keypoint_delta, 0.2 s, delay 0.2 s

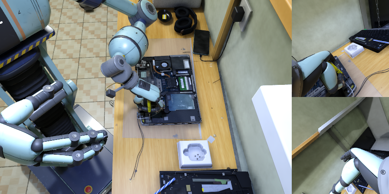R -105 321 184, 69 32 65, 67 8 -74, 96, tips 15 -12 123, 21 106 124, 4 106 125, -13 107 122. L 22 738 425, 8 99 -14, -99 9 12, 1, tips 17 -34 106, 19 -56 108, 7 -45 63, -10 -43 56. Camera 814, 1 84 55, 100 -1 0

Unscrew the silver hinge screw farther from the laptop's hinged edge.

R501501499 L497503508501498491509496490t500501500i500499500m500500500r500500500
